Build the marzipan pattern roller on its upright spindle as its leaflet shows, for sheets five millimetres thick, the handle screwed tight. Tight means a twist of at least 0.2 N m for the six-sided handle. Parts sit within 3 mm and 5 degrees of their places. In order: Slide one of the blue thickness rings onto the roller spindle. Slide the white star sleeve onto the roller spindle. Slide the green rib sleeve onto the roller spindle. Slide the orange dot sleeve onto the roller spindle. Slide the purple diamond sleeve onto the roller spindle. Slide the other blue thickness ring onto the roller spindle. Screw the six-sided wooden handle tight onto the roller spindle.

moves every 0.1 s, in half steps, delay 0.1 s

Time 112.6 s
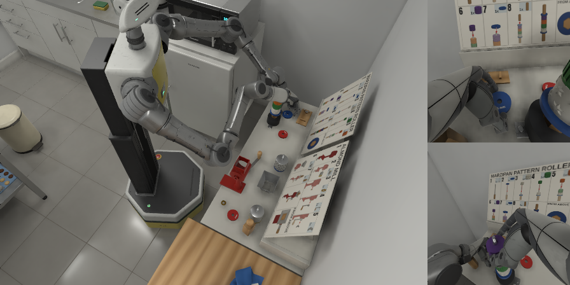C554 R587760515523572566595500467029t513516634i517573635m507548568r489547560e504756422 L609813528488586451403500523037t513486627i516413629m507453580r489457571e525719590

Rt500516498
Rt500516498
Rt500516498
Rt501525495i502478493
Rt502531493i503472490 L494502497t500499501e488526505
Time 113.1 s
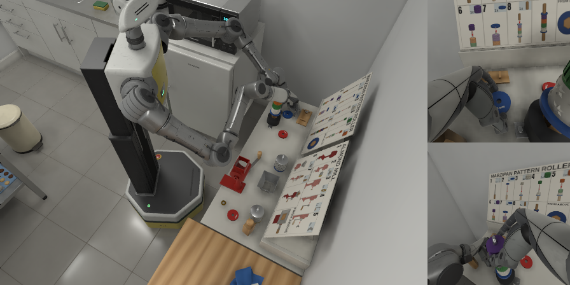C554 R587760515523572566595500467029t513516634i517573635m507548568r489547560e504756422 L609813527488586451403500523038t513486627i516413629m507453580r489457571e525719590

Rt502531493i504472490 Le479544512
Rt502532493i505471490 Le471556515
Rt502531493 Le471560509
Rt502531493 Le470562503
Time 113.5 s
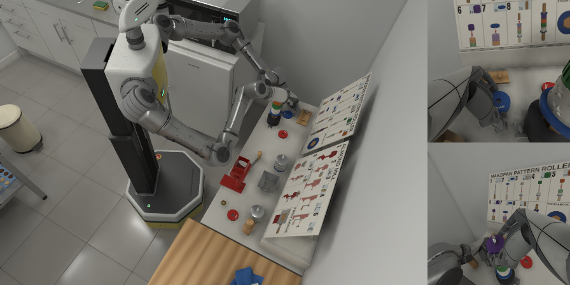C554 R587760515523572566595500467028t513517634i516573635m507548568r489547560e504756421 L609813527488587451403499523037t513486627i516413629m507453580r489457571e522725592

Rt502531493 Le470562497
Rt502531493 Le471562491
Rt502531493 L496502496e471562485
Rt501524495i504478493 Lt500499499i500501498e474558480
